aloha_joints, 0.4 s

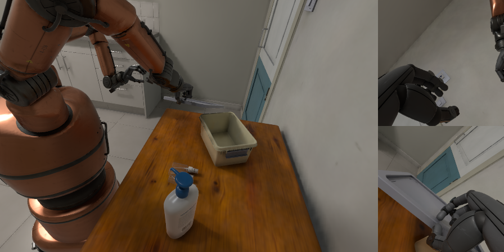R joints 49 29 38 122 19 -8 -69, 499 -240 175, 16 6 -98, 93 31 17, 4, tips 15 28 88, 15 50 95, 5 38 53, -8 36 47. L joints 31 63 11 123 -83 -91 -19, 434 42 191, 60 -78 -18, -11 15 -98, 28, tips 12 -19 105, 17 -60 105, 3 -59 105, -11 -60 102. Torso joints 119. Camera 130 -797 537, 48 65 -59, 83 -55 6
[0.546, 1.103, 0.198, 2.148, -1.449, -1.586, -0.339, 0.35, 0.012, -0.019, 0.105, 0.017, -0.060, 0.105, 0.003, -0.059, 0.105, -0.011, -0.060, 0.102, 0.861, 0.500, 0.655, 2.124, 0.339, -0.133, -1.197, 0.05, 0.015, 0.028, 0.088, 0.015, 0.050, 0.095, 0.005, 0.038, 0.053, -0.008, 0.036, 0.047, 0.119]

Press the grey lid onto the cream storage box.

[0.531, 0.941, 0.161, 2.216, -1.403, -1.463, -0.240, 0.35, 0.012, -0.018, 0.105, 0.017, -0.059, 0.105, 0.003, -0.059, 0.105, -0.011, -0.060, 0.102, 0.871, 0.512, 0.616, 2.101, 0.492, -0.334, -1.166, 0.00, 0.017, 0.040, 0.084, 0.019, 0.032, 0.081, 0.005, 0.038, 0.052, -0.008, 0.035, 0.047, 0.118]
